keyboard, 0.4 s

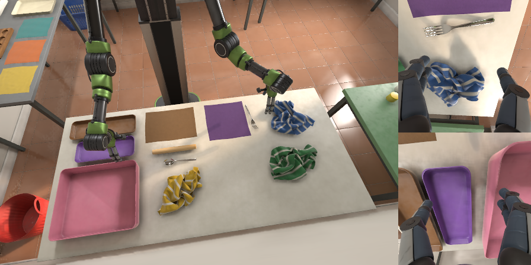R -451 945 376, 1 100 -3, 16 -3 -99, 124, tips 0 -71 146, 12 70 147, -12 70 147. L 387 934 658, 2 100 -6, 1 6 100, 125, tips 0 72 146, 12 -71 147, -12 -71 147. Base. Camera 1057, -1 90 44, 100 1 0

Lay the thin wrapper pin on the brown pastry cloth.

R> d1 L> d1 f1 B 0 -22 0.4
